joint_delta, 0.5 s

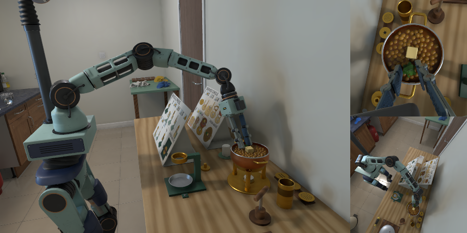R joints -15 67 -49 61 28 52 47, 718 -187 163, 17 -39 -90, -92 -40 0, 32. Torso joints 435. Base. Camera 297 -967 565, 17 93 -31, 98 -20 -6

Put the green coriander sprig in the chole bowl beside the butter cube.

R502501501498500500499515 B500500500
